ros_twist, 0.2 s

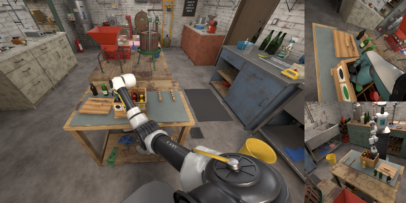R 680 -198 141, -1 5 -100, 97 25 0, 14, tips 16 26 124, 16 65 125, 7 45 63, -10 42 56, -22 42 51. Base. Head -35 40. Camera 78 -51 664, 60 -43 -67, -57 -82 2

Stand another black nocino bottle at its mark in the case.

twist: {linear: {x: 0.002, y: 0.003, z: 0.035}, angular: {x: 0.00, y: 0.00, z: 0.00}}
gripper: {position: 0.014}
thumb: {thumb_x: -0.003, thumb_y: 0.005, thumb_z: 0.000}
index: {index_x: 0.000, index_y: 0.000, index_z: 0.000}
middle: {middle_x: 0.000, middle_y: 0.000, middle_z: 0.000}
ring: {ring_x: 0.000, ring_y: 0.000, ring_z: 0.000}
little: {little_x: 0.000, little_y: 0.000, little_z: 0.000}
cmd_vel: {linear: {x: 0.000, y: 0.000}, angular: {z: 0.00}}
head: {pan: 0.00, tilt: 0.00}
